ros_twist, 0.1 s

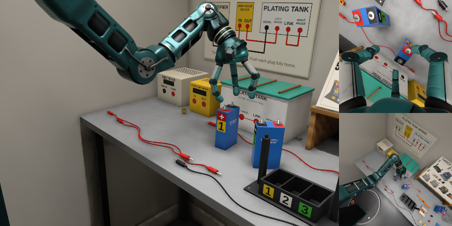R 559 -184 175, 1 -21 -98, -4 98 -21, 82, tips 0 -50 153, 43 25 153, -43 25 153. Base. Camera -183 -644 437, 67 66 -35, 70 -71 0

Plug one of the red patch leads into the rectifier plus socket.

twist: {linear: {x: -0.002, y: 0.001, z: -0.018}, angular: {x: 0.00, y: 0.00, z: 0.00}}
gripper: {position: 0.083}
thumb: {thumb_x: 0.000, thumb_y: 0.000, thumb_z: 0.000}
index: {index_x: 0.000, index_y: 0.000, index_z: 0.000}
middle: {middle_x: 0.000, middle_y: 0.000, middle_z: 0.000}
cmd_vel: {linear: {x: 0.000, y: 0.000}, angular: {z: 0.00}}
